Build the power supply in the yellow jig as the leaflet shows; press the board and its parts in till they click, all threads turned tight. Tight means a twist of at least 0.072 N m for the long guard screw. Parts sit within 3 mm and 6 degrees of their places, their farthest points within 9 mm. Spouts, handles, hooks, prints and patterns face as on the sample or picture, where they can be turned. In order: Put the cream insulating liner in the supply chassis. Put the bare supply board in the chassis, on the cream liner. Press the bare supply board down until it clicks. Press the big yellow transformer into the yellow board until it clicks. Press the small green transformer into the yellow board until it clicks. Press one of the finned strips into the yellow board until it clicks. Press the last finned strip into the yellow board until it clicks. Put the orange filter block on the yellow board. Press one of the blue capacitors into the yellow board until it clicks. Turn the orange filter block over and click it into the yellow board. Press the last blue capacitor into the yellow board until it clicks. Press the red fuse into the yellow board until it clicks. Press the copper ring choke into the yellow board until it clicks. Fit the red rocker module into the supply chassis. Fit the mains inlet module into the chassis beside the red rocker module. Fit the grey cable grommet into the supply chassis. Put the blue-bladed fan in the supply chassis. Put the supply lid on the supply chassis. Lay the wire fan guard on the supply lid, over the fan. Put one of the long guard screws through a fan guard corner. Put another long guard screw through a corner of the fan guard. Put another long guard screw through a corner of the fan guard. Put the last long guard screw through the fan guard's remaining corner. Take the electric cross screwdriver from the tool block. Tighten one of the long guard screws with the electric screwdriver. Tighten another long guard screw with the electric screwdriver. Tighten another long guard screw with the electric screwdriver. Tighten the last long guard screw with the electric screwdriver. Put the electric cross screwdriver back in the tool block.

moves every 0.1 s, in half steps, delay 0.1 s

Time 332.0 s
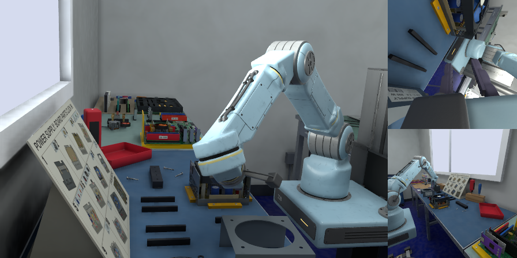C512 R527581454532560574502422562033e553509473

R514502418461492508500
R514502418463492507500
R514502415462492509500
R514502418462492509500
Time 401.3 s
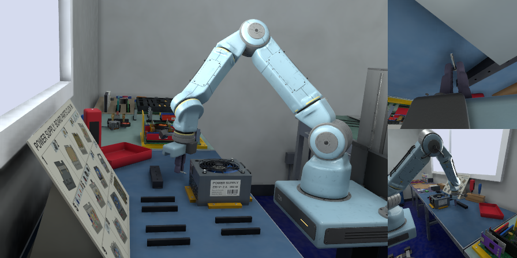C512 R493601533494600504446501416008e544494567

R524522504500508500500
R509522500
R502514499
R500504500
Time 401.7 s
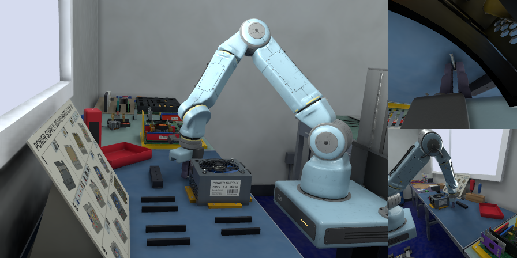C512 R498605534495600504441500419008e544494566

hold
hold
R500500500500500500507
hold
hold
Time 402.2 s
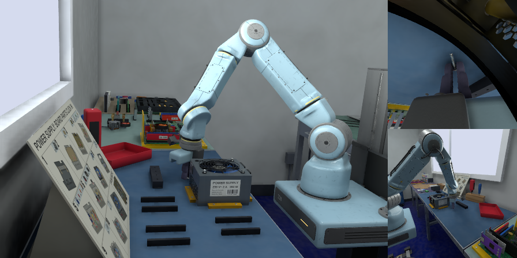C512 R498606534495600504441500419008e544494566

hold
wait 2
R501500502
R502498504500502500500
R502484504499508498500
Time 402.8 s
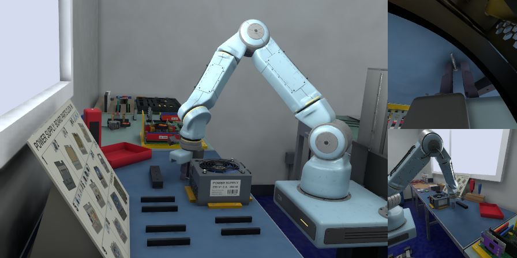C512 R498606534495600504441500419015e544494566

R501470502496514497503
R500474500496522495503
R499486498493530495500
R497494499494536492500
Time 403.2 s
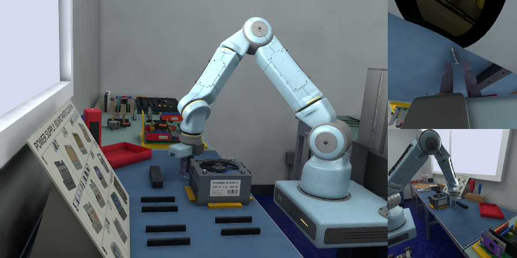C512 R498602535496600503435500424018e546492567

R499498498494536492500
R498500496494536492500
R499500498496536491500
R500498500496538491500
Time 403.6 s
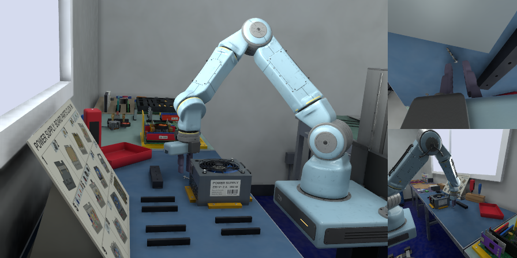C512 R498600534503600498416501446018e546493568

R499498498496536491500
R499498498497536490500
R499498498497536488500
R497498499497536488500
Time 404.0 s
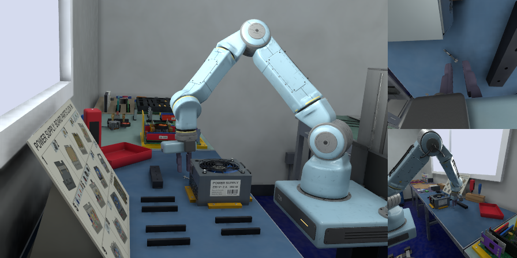C512 R498600534509599494404507471018e545494568

R498498501499536489500
R499500498499536489500
R500498496499534489500
R499498498500536487500
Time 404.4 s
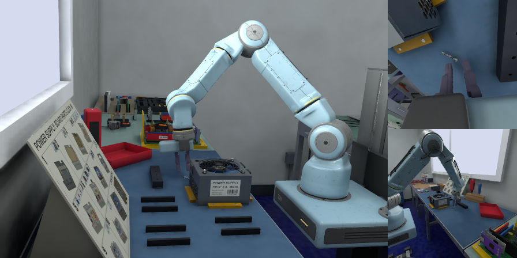C512 R497600534515598489401515498018e544495568

R499498498500536487500e493508503
R499498498500534487500
R499498498502534486500
R499498498502534486500
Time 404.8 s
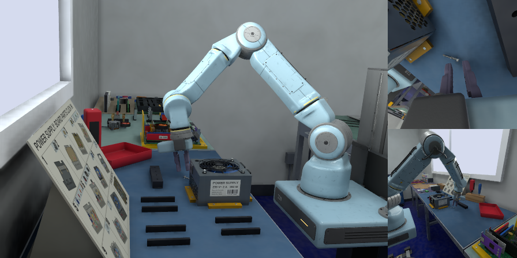C512 R497599533520597485405523521018e542497569

R500498500502534486500
R497498499505534487500
R498498496504534485500
R499498498504534485500
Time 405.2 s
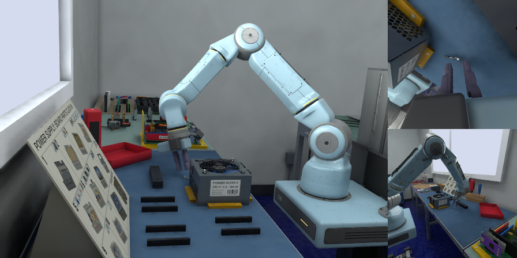C512 R497599533527594480419533548018e541497567

R498498501506534484500
R499498498507534483500
R499498498506534484500
R499498498506532484500
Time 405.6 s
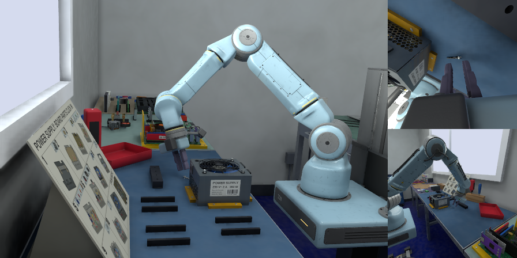C512 R496598533532592476438539568018e539498566

R499498498506532481500
R499498498506532481500
R500498500509532482500
R499498498509532482500
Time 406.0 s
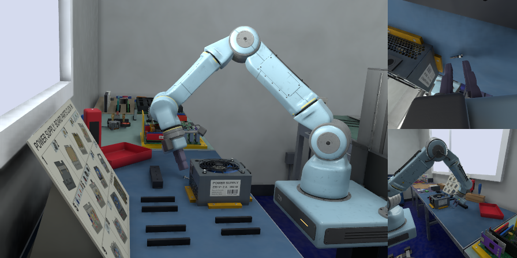C512 R496598532538588472463543582018e537500564

R498498496508530480500
R497498499508530480500
R498498501510532480500
R499498498511530481500
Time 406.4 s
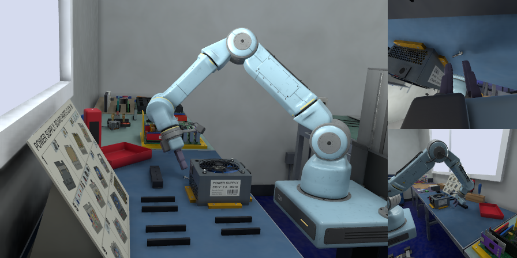C512 R496597532543585468486541590018e535501562

R499498498511528481500
R499498498512528479500
R499498498512530479500e490512498
R499500498512530479500
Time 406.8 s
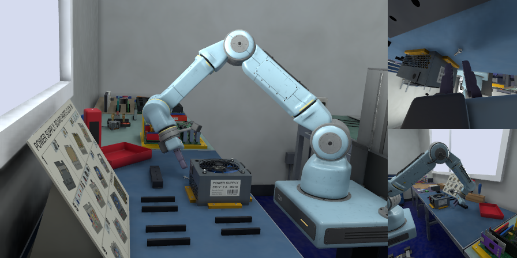C512 R496597532548580465516532593018e533503560

R498502501512528479500
R499506498512528479500
R499506498514528478500
R497506499514524478500
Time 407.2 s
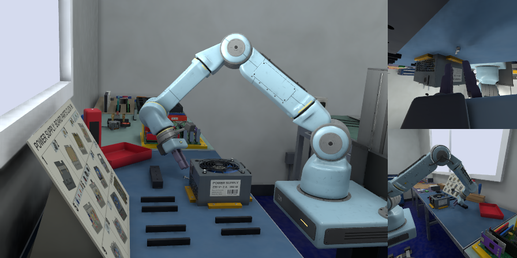C512 R495597532553575460541519589018e530506559

R497508499512524479500
R499506498510520484500
R500504500507514488500
R500502500504506494500
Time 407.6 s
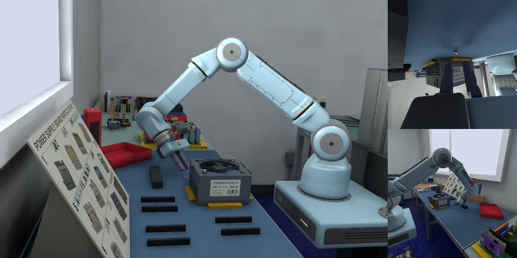C512 R495598531557570457557503582018e527508558

hold
hold
hold
hold
hold
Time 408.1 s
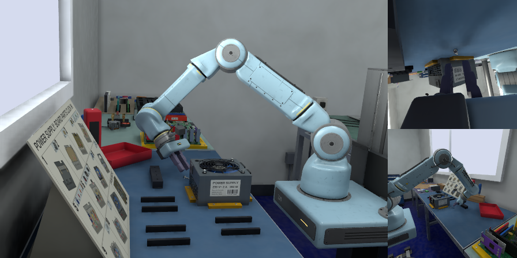C512 R495599531557570457560500580018e527509557

hold
R501512502500496500500
R503522505500494500500
R502526504
R501524502
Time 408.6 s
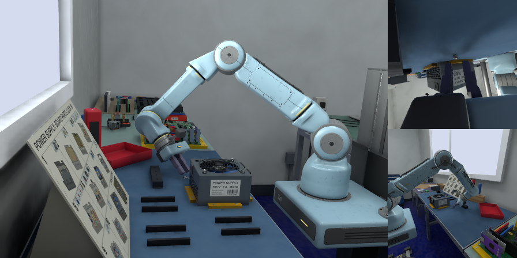C512 R495602532559569458557500582018e526511558

R501514502
R504506503
R504500503
hold
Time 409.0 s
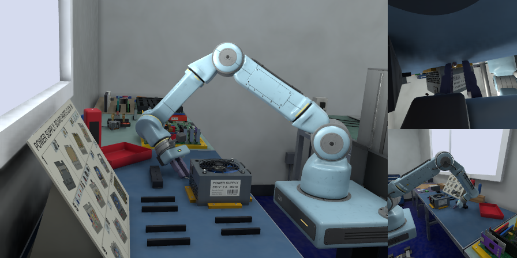C512 R496604532559569458558500582018e525512558

hold
R500500500500500500490
hold
hold
hold
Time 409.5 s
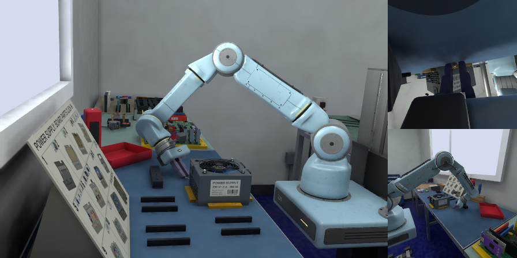C512 R496604532559570458558500582008e525512558

R500500500500500500497
hold
hold
R501482497497494504500
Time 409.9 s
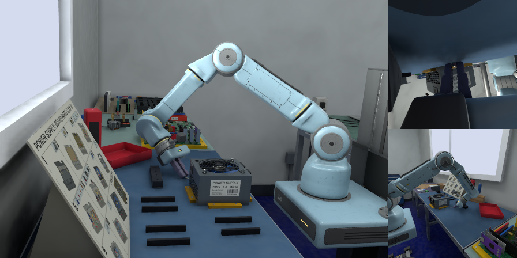C512 R496604532559570458558500582008e525512558

R501468497490490507500
R504466494484484512500
R504474494481480516500
R505478491479478517500
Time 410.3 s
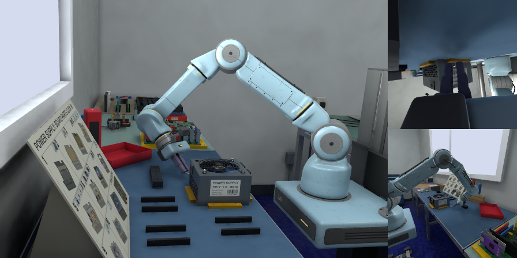C512 R496599532558570458551509585007e527509559

R505480491477476518500
R503480492478476519500
R505480491478476519500
R505482493478476519500
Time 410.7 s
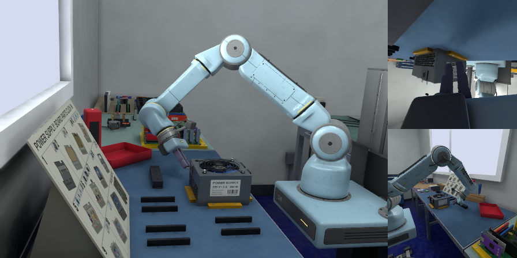C512 R497595530556571457536526590007e531506562

R505482491478474519500
R505480491478474519500
R505480491478476519500
R504480494478476519500
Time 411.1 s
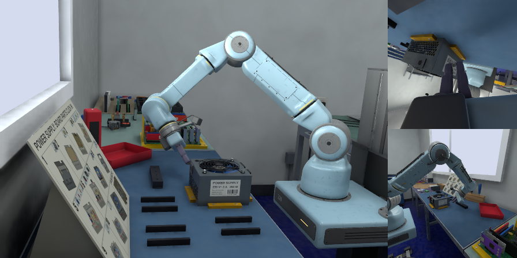C512 R498591528553572455511547588007e534503564

R505480491480476519500
R505480491481476520500
R505480491479476521500
R503482492479474521500
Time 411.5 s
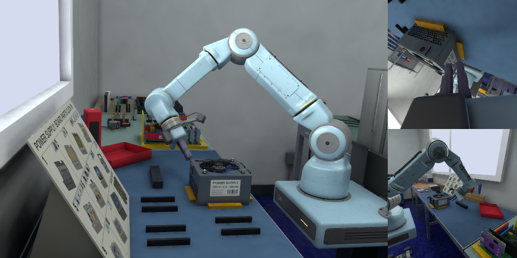C512 R499586526550573454487559580007e537501567

R505482491481474520500
R505480491481476520500e514494520
R505480491481476520500e513496523
R504482494481474520500
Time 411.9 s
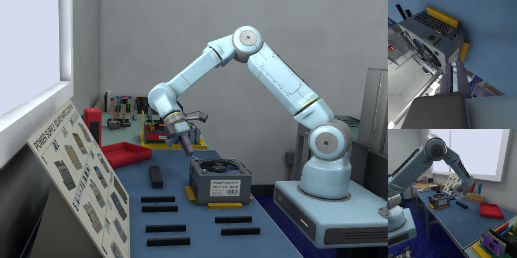C512 R500582524547574452463566565007e540499571

R505480491481474520500
R505480491481476520500
R505480491482476522500
R505482491482474522500
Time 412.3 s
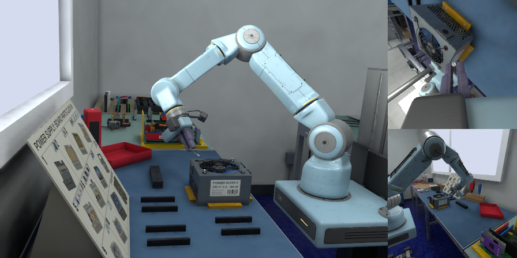C512 R501578522545574450442566547007e543498574

R505484491482474522500
R505488491482474522500
R505490493484474521500
R505494493484474521500
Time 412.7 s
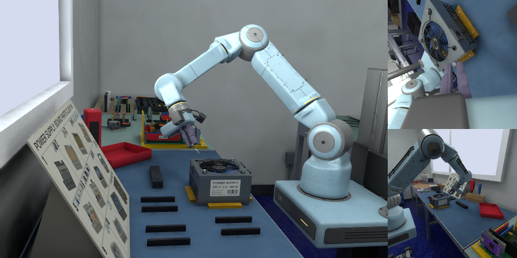C512 R502575520542575449423559525007e546498577

R503496492484474521500
R503498492484476521500
R505500491484476521500
R505500493485474523500
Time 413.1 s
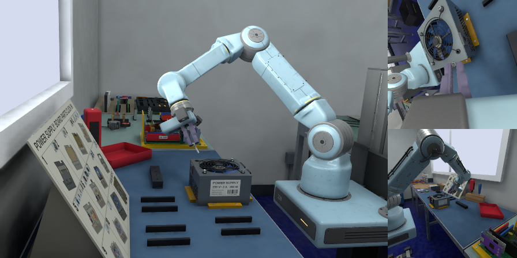C512 R502573519539576448412547502007e547499580

R505498491485474523500
R505498491485474523500
R505500491484474521500
R505500491485474523500
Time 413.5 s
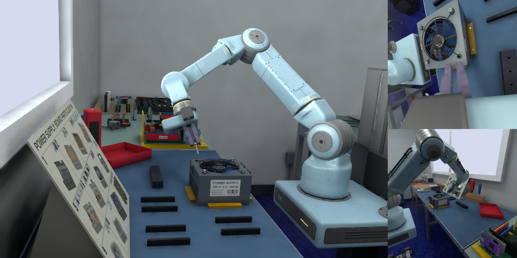C512 R504573517536576446407530480007e548501584

R503500492485476523500
R503500492486476522500
R504504494489478519500
R504508494490482516500
